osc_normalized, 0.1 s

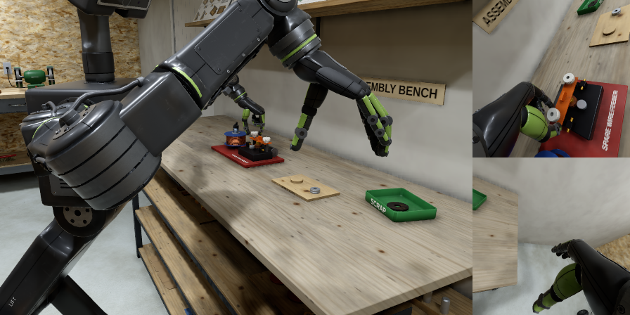R 499 -248 293, 0 0 -100, 100 0 0, 96, tips 15 -12 123, 21 106 124, 4 106 125, -13 107 122, -28 104 102. L 295 705 103, 0 0 -100, -99 11 0, 19, tips 15 -23 124, 15 -70 126, 6 -43 75, -10 -40 66, -22 -39 60. Base. Camera 428 -826 435, -13 95 -27, 99 13 -1

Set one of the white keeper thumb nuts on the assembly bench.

[0.003, 0.004, 0.000, 0.000, 0.000, 0.000, -1.00, 0.000, 0.000, 0.000, 0.000, 0.000, 0.000, 0.000, 0.000, 0.000, 0.000, 0.000, 0.000, 0.000, 0.000, 0.000, 0.002, 0.003, -0.003, 0.000, 0.000, 0.000, 0.62, 0.000, 0.000, 0.000, 0.000, 0.000, 0.000, 0.000, 0.000, 0.000, 0.000, 0.000, 0.000, 0.000, 0.000, 0.000, 0.000, 0.000, 0.000]
